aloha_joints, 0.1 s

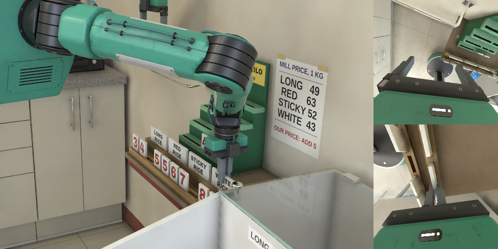R joints 79 68 -111 111 -107 63 -31, 468 -382 87, -1 -1 -100, 99 -17 0, 7. L joints 93 38 -80 90 -87 102 -127, 636 201 400, 0 0 -100, 0 -100 0, 110. Torso joints 751. Base. Camera -446 -1345 675, 60 74 -31, 78 -62 2
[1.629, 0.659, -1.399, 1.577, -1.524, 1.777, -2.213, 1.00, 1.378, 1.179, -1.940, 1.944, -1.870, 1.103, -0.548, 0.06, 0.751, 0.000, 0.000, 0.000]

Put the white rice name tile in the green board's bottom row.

[1.629, 0.659, -1.399, 1.578, -1.524, 1.777, -2.213, 1.00, 1.389, 1.189, -1.933, 1.956, -1.861, 1.119, -0.552, 0.06, 0.751, 0.000, 0.000, 0.000]
